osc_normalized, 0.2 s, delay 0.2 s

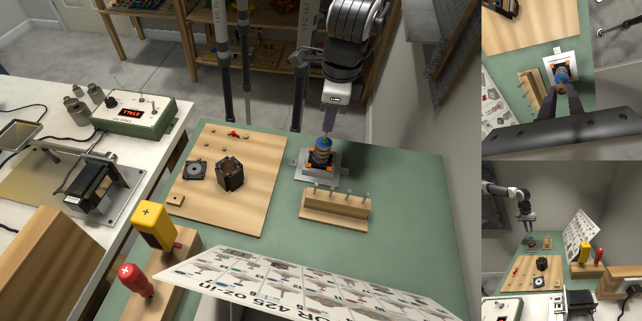R 619 278 166, 0 1 -100, -100 -1 0, 21. Base. Camera 1103 255 612, -58 -23 -78, -29 96 -7

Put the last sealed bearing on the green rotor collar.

[-0.001, -0.002, 0.001, 0.000, 0.000, 0.000, 0.67, 0.000, 0.000, 0.000]
